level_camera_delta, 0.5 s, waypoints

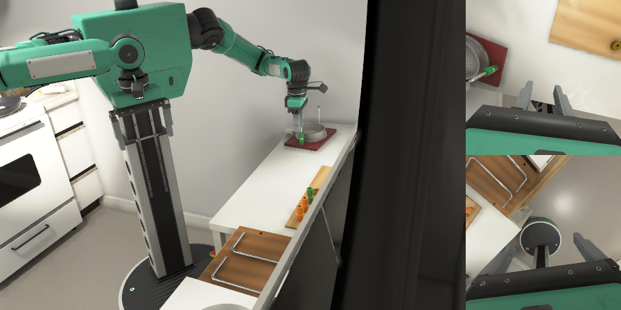R -250 354 878, 0 100 0, -88 0 -48, 110. L 184 561 1353, 0 100 1, -38 1 -92, 40. Base. Camera 724, -5 43 90, 99 11 0

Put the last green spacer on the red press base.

R500500500500500500500 L496528381499570501501 B500500500
